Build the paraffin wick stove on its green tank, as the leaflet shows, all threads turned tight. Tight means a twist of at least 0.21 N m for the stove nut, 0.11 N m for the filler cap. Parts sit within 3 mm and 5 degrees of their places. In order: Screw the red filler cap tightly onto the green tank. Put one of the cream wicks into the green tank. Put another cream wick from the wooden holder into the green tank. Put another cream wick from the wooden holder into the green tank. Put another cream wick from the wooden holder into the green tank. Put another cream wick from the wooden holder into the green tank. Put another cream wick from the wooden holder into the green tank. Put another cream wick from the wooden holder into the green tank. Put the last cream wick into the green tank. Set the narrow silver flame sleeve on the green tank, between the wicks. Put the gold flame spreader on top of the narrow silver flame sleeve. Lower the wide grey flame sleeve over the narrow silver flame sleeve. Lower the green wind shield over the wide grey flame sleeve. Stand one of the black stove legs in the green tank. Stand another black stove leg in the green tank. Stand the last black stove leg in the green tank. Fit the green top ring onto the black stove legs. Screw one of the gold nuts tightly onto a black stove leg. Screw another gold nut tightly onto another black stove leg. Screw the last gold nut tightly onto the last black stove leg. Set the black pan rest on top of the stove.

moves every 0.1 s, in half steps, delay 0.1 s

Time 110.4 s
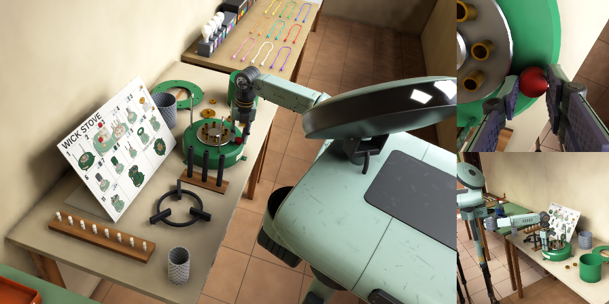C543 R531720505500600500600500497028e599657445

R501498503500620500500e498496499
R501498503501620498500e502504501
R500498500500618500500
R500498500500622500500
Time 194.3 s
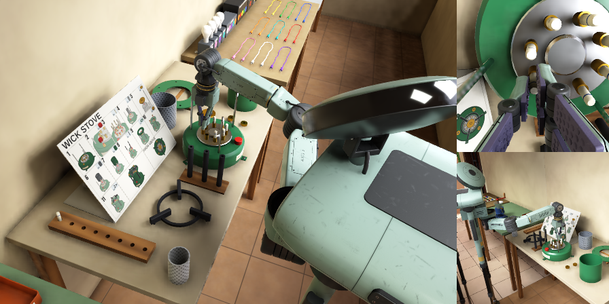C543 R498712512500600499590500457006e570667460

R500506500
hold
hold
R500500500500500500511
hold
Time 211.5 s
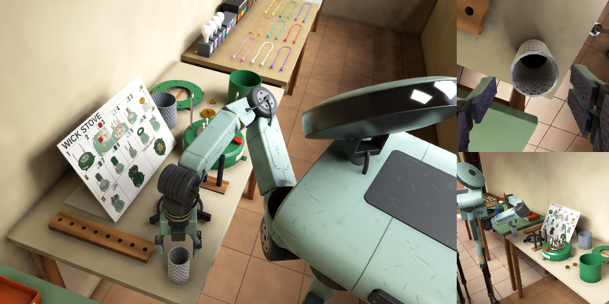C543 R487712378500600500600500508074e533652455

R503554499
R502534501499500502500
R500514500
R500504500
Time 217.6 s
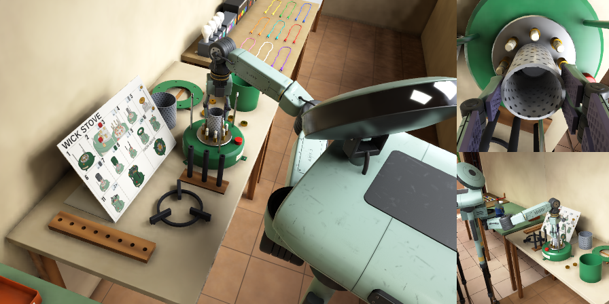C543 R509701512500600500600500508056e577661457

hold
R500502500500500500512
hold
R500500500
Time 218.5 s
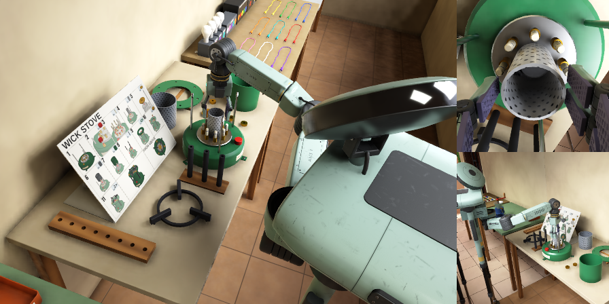C543 R509702512500600500600500508068e577661457

R491434482
R479418466
R465414443
R455430428
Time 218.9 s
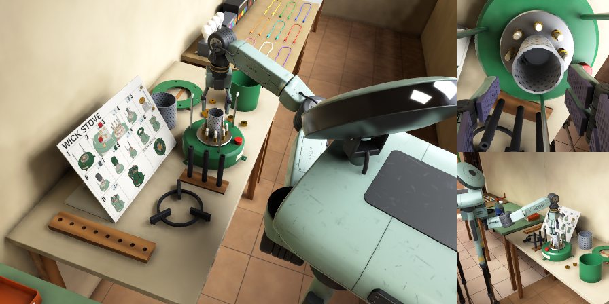C543 R507690509500600500600500508068e575655456

R449452416
R448470413
R458486429
R471496453
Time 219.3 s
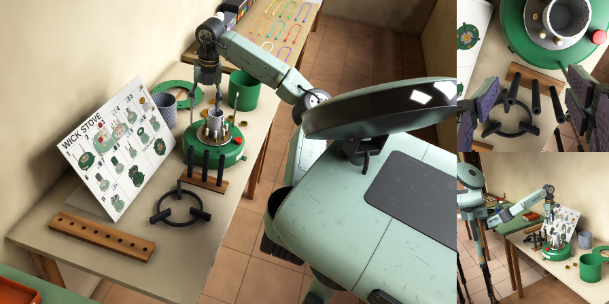C543 R497679493500600500600500508068e573648453

R486500478
hold
hold
hold
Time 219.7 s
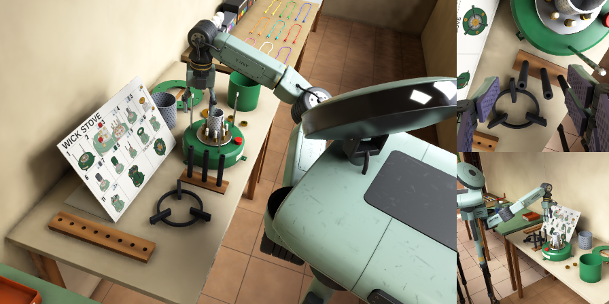C543 R493678486500600500600500508068e572647453

hold
B501497500
B502494500
B504490500
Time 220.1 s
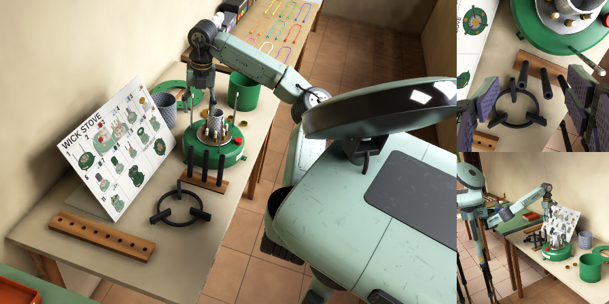C543 R493678487500600500600500508068e572647453

B505488500
B506485500
B507481500
B508478500
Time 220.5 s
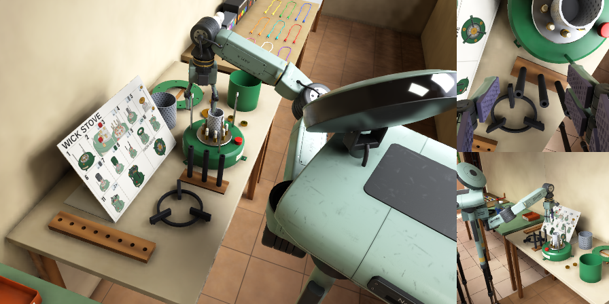C543 R495678492500600500600500508068e573647458

B509475500
B510473500
B511470500
B512467500
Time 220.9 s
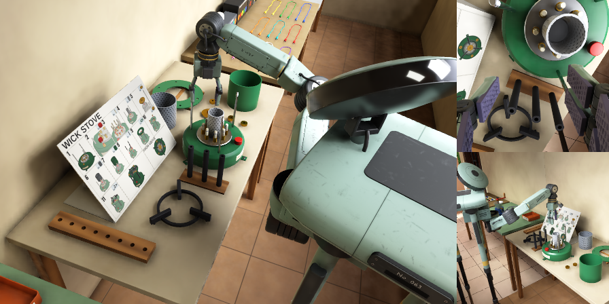C543 R498678503500600500600500508068e576647468

B513464500
B514462500
B514461500
B515460500
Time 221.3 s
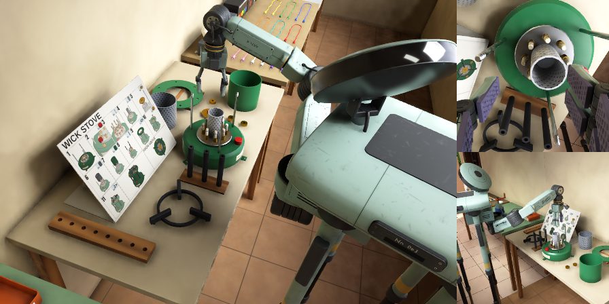C543 R503678518500600500600500508068e581647482

B516457500
B516456500
B516455500
B517453500
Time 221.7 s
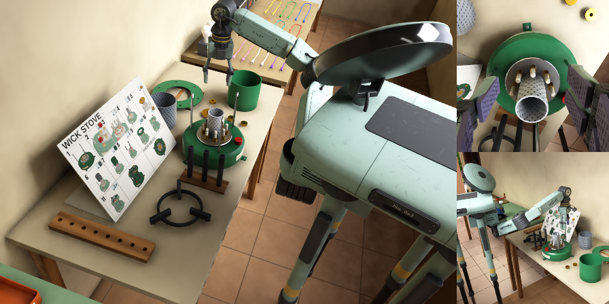C543 R508678536500600500600500508068e586647500

B518452500
B518452500
B518451500
B518451500
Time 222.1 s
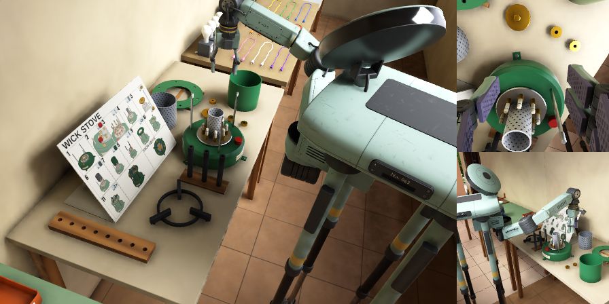C543 R514678555500600500600500508068e592647519

B518451500
B518451500
B518452500
B517454500
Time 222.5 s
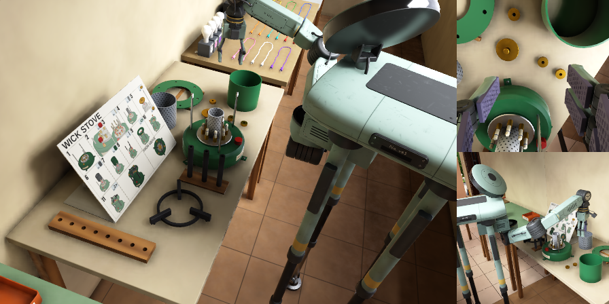C543 R521678576500600500600500508068e598647540

B517455500
B516456500
B516456500
B515457500
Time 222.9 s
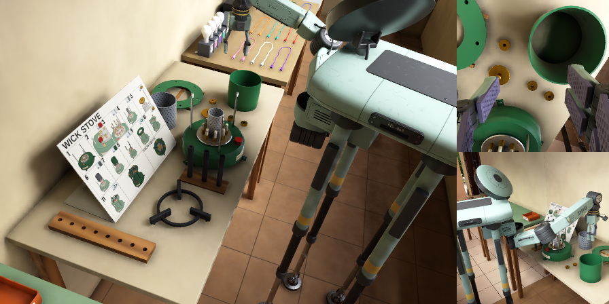C543 R526678595500600500600500508068e604647559

B515460500
B514462500
B514463500
B513466500
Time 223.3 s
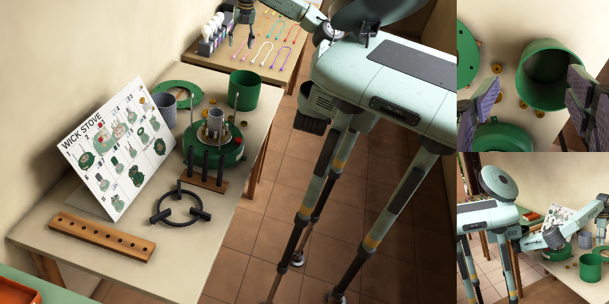C543 R531678611500600500600500508068e609647576

B512468500
B511471500
B510473500
B509476500
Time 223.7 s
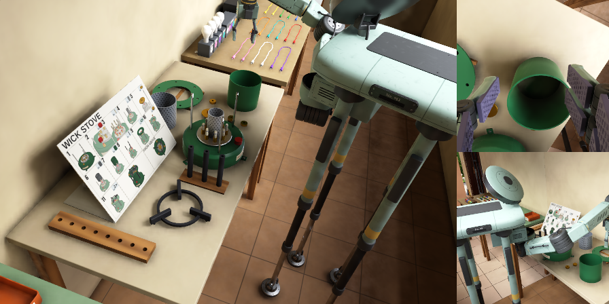C543 R535678624500600500600500508068e613647589

B507479500
B506482500
B505485500
B505488500
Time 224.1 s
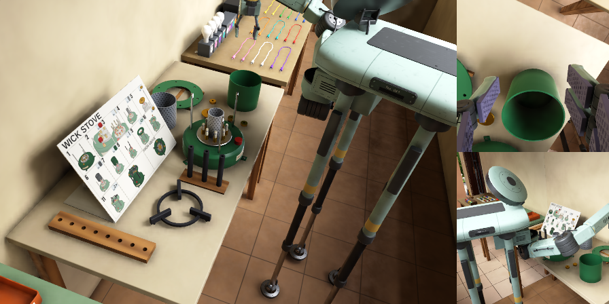C543 R538678633500600500600500508068e616647599

B503492500
B502495500
hold
hold
